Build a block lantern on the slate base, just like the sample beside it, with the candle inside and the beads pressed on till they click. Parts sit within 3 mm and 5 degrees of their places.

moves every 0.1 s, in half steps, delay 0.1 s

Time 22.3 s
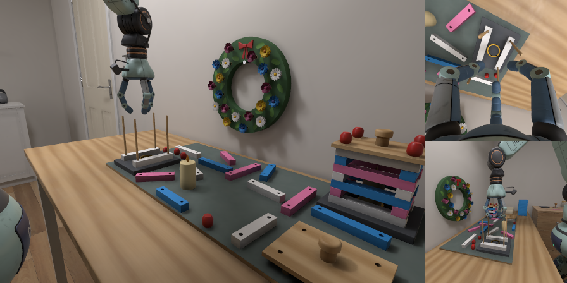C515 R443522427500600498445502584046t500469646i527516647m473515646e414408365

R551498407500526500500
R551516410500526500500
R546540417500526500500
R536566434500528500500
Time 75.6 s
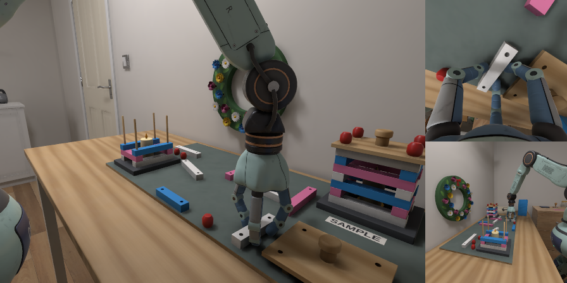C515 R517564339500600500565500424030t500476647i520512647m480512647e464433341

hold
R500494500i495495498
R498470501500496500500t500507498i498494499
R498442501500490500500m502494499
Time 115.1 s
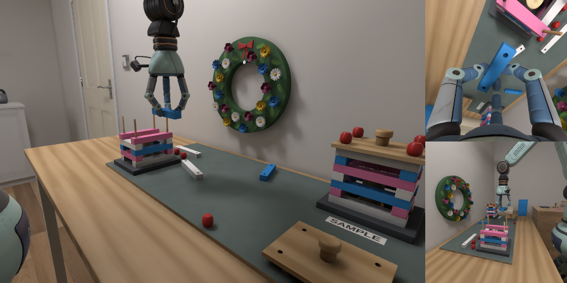C515 R466520409500600500572500569025t500477646i515510645m483511645e419406357

R477504602
R478504599502498499500
R477502598
R476502593501498502500
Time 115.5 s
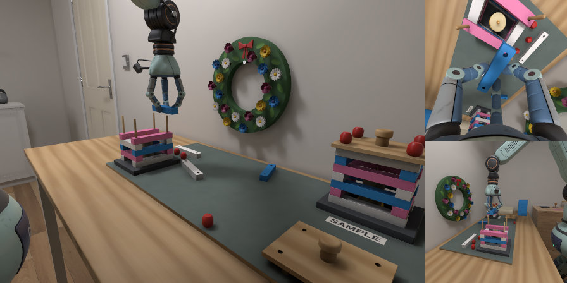C515 R462521428500600501571499570025t500477646i515510645m483511645e421410366

R480502587t500508497m498495500
R483502569503498501500
R488502548
R495500524
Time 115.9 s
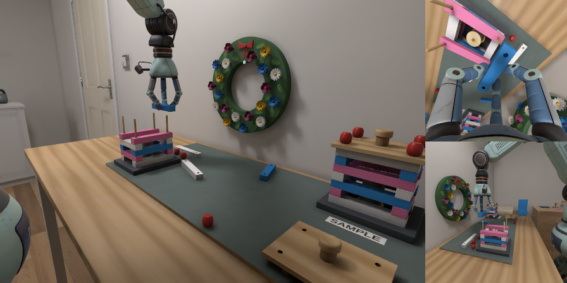C515 R457521446500600501571500571025t500477646i515510645m482510645e422417378

R499500507
hold
hold
hold
R493506483494502501500
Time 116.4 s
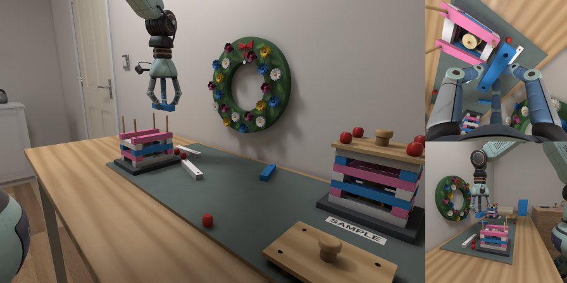C515 R457521447500600501571499571025t500477646i515510645m482510645e422418378

R485512469490504503500
R489518476492504502500
R495526491
R500540500
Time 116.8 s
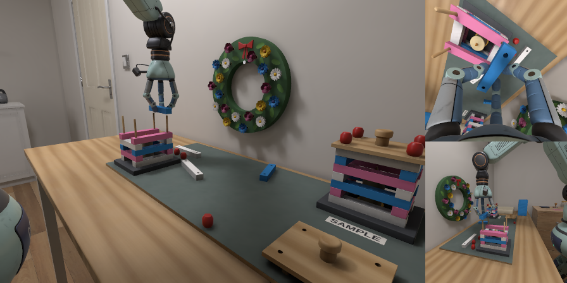C515 R455524442498600496572504569025t500477646i515510645m482510645e422418379

R501550502
R500554500
R500550500t500506498i500496500m499497500
R500534500t500502499i500499500m500499500
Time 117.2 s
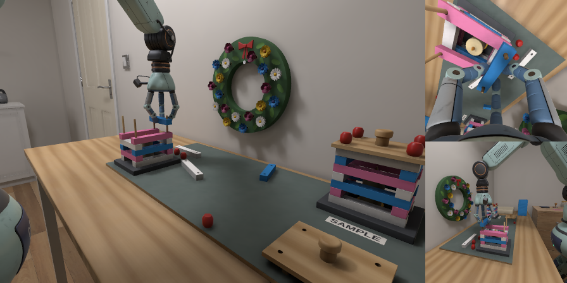C515 R455535443498600496572504569025t500477646i515510645m482510645e424422383

R500516500t500499500i501500500m499501500
R500506500t500497500i503501500m497502500
Rt500495500i505502500m495502500
Rt500493500i511505501m492504501
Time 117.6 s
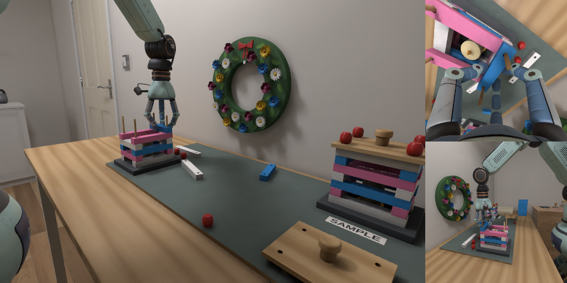C515 R455538443498600496572504569030t500474647i516511645m481512646e425423384

Rt500496500m494503501
hold
Ri503501500
R500494500
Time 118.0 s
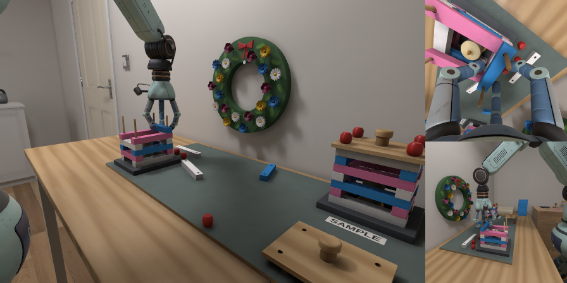C515 R455538443498600496572504569045t500469647i526516646m474515646e425423384

R500472500500504500500
R503448498500508500500m499500500
R517426493500520500500
R535422485500530500500
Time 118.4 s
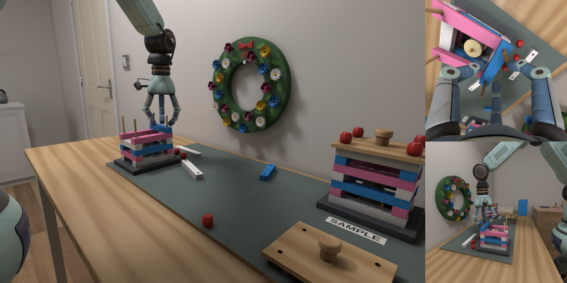C515 R456531442498600496575504566045t500469647i527516646m474515646e423419380

R561448473500534500500
R582486466500534500500m499501500
R591516463502534499500
R590534461502534499500
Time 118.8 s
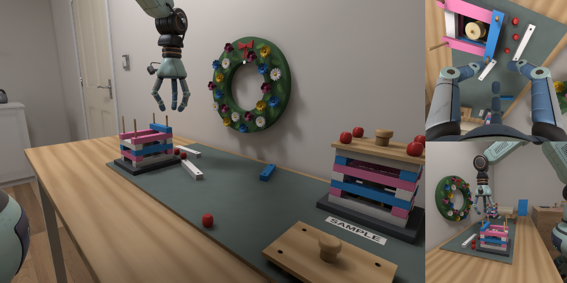C515 R470522436498600498590503544046t500469647i527516646m473516647e429419375

R589542462500534500500
R589544462499534498500
R587542463501534497500
R587540463501534497500
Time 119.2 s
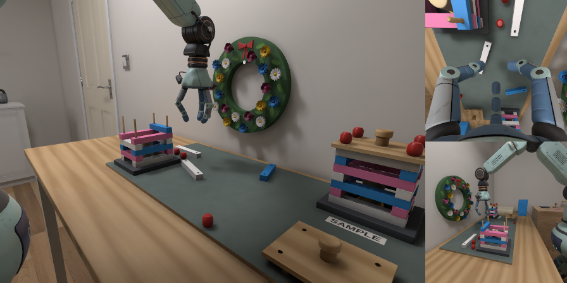C515 R489531428497600499598503520047t500469647i527516646m472516647e440426376

R587542463501534497500
R587544463501534497500
R589542462501534497500
R589542462501534497500
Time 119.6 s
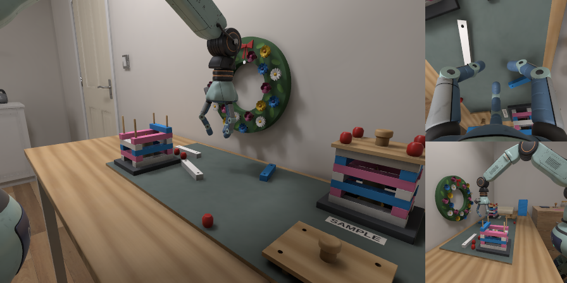C515 R508540420498600500600502494047t500469647i527516646m472516647e451435375

R587542463501532497500
R587542463499534498500
R583540465499532498500t500499500
R577536466501530497500
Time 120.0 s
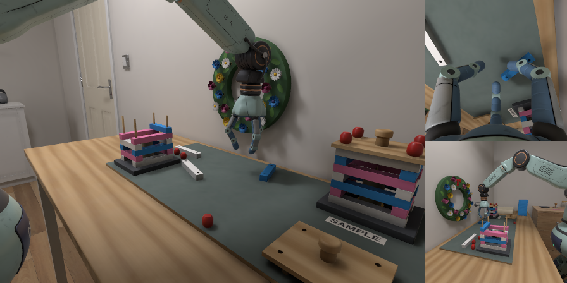C515 R528549412498600500595502469047t500469647i527516646m472516647e463449373

R561530473501524497500
R540520482501516497500
R519510494499508498500
R506502499
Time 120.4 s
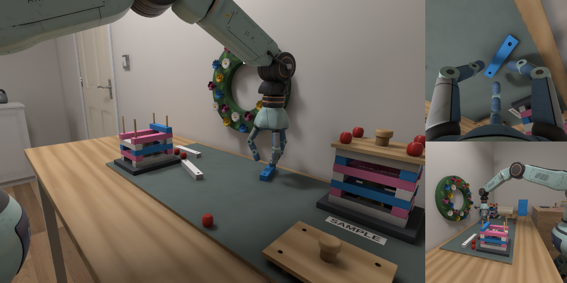C515 R539555407499600500589501454047t500468647i527516646m472516647e469458371

hold
hold
hold
R498528497502500499500
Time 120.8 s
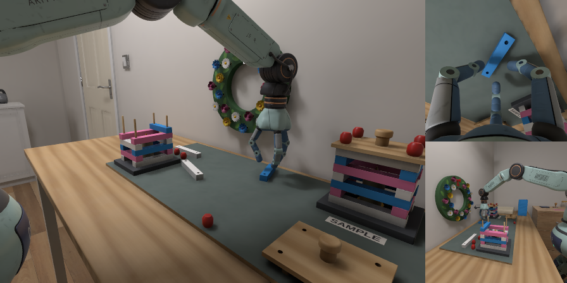C515 R539555407499600500589500454047t500468647i527516646m472516647e469458372

R498554492t500505500i496498500m504497500
R498550492
R499530498t500505500i496498500m504498500
R498514501t500505500i496498500m504498500
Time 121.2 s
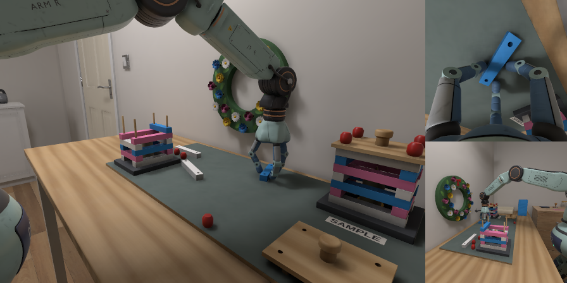C515 R539564405500600500589500454039t500473647i523514646m476514647e470461372

Rt500505500i496498500m504498500
Rt500505500i496498500m504498500
Rt500503500i496497500m505497500
Rt500500499i500499500
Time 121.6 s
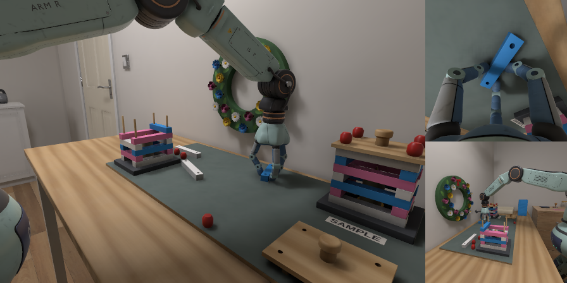C515 R539565405500600500589500454032t500477647i520512647m478513647e470461372

Rm506497499
Rm506496499
Ri501500500m506496499
Rt500500501
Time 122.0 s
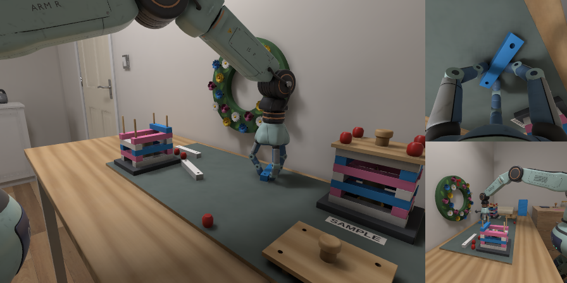C515 R539565405500600500589500454030t500475646i520512647m482511647e470461372

Rt500502499i498498499m502498498
R501496502t500506498i494496497m505496497
R500472500t500508497i491495497m506496497
R500442500i494495497
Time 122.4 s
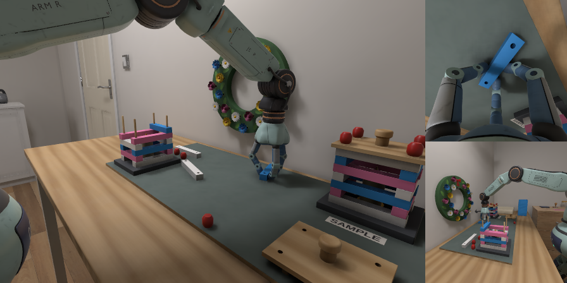C515 R539562406500600500589500454025t500476646i516511645m485510646e470460372

R497414499500490500500t500508497i497496499m504495498
R493396499500478500500i500496499m502494498
R481392504499472498500t500507497
R467394507499468498500i500495499
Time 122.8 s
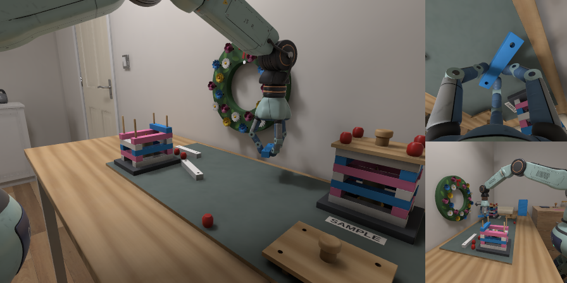C515 R537541406501600501594499466023t500476646i515510645m486510645e464447370

R449408510500468500500
R430418514500468500500m501494499
R414438518500468500500t500507498i496497498m504496498
R403456520500468500500
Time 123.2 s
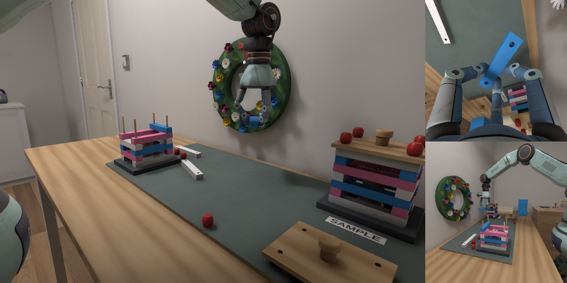C515 R523524409502600501599498490023t500476646i515510645m487510645e452430368

R395474522498468501500
R393486521499466503500
R391496522501466502500
R391500522501468502500i499495499m502495498
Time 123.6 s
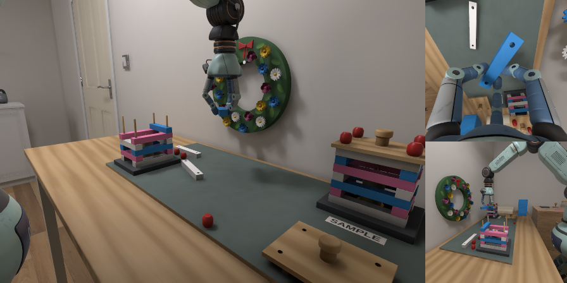C515 R500520413502600502599498515022t500476647i514510644m488510645e437418366

R391502522500468500500
R391502522500468500500
R391502522501468502500i497497498m503495498
R393500521501468502500
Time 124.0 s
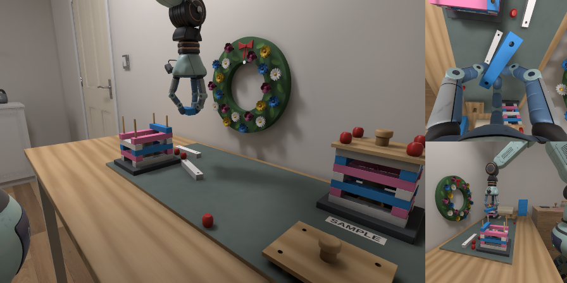C515 R475521418502600502592498539021t500476647i514510644m488510645e425411364

R393500521501468502500
R391502522501468502500
R395502522500468500500
R403500520500470500500
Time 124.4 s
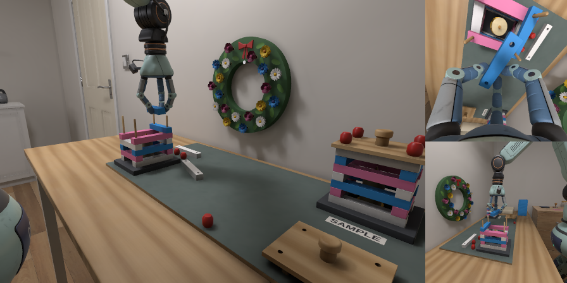C515 R452521423502600503580497560021t500476647i513510644m488510645e416407361

R421500514501478502500i499496499
R446500510499486503500
R472502507499492503500
hold
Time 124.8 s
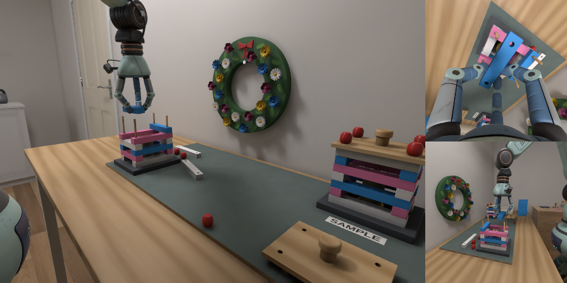C515 R440521425501600503572497569021t500476647i513510644m489510645e412406360

R500500500
hold
hold
hold
R496504484499500507500
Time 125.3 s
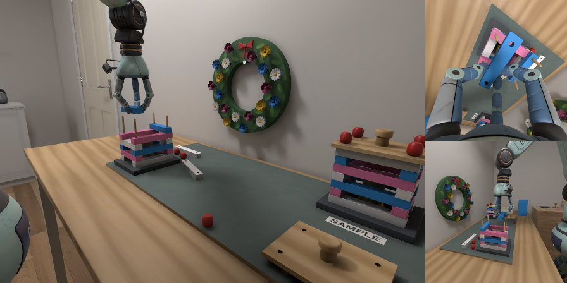C515 R440521425500600503572498569021t500476647i513510644m489510645e412406360

R492510470496498514500
R495518475497498511500
R500528491
R500538500
